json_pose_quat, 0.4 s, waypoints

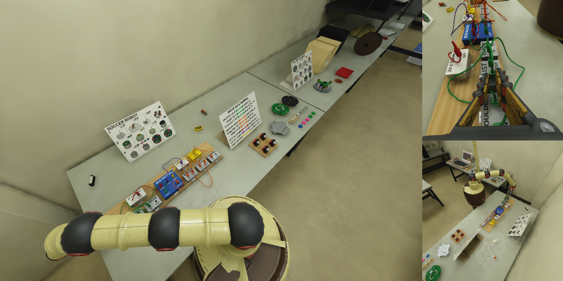R 492 346 79, -7 -80 -60, -100 9 0, 15. Base. Camera 29 146 1075, 44 -42 -79, -69 -72 0
{"arm": {"position": [0.492, 0.346, 0.079], "rotation": [0.328, 0.605, -0.659, 0.302], "gripper": 0.015}, "base": [0.000, 0.000, 0.000]}

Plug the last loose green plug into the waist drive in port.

{"arm": {"position": [0.488, 0.345, 0.078], "rotation": [0.330, 0.605, -0.662, 0.296], "gripper": 0.030}}
